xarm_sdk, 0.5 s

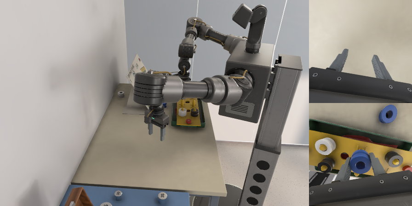R 409 -120 123, 1 1 -100, 71 -70 0, 44. L 379 328 131, 0 0 -100, 96 -26 0, 62. Base. Camera -10 1181 838, 37 -79 -49, -90 -43 0
right.set_servo_cartesian([409.1, -120.1, 123.4, -180.0, -0.5, 45.5])
right.set_gripper_position(344)
left.set_servo_cartesian([379.1, 328.2, 131.3, -179.9, 0.2, 74.7])
left.set_gripper_position(479)
base.move(0.0, 0.0, 0.0)

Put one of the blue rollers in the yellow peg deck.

right.set_servo_cartesian([407.1, -124.5, 73.1, -180.4, -0.2, 45.0])
right.set_gripper_position(268)
left.set_servo_cartesian([379.2, 329.5, 130.6, -179.9, 0.2, 74.7])
base.move(0.2, 0.0, 0.0)
